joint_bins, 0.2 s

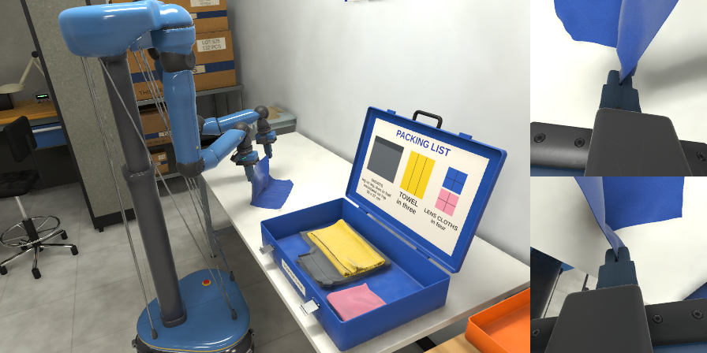R joints -36 -10 111 -6 -99 -15, 336 -57 142, 9 -6 -99, 76 -65 10, 2. L joints -8 9 91 3 -94 -122, 506 144 142, 9 -6 -99, -76 64 -11, 2. Torso joints 836. Base. Camera -101 -1467 850, 30 85 -43, 93 -37 -7

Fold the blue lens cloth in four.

139 131 117 133 134 119 0 124 137 108 126 134 131 9 128 128 128 128
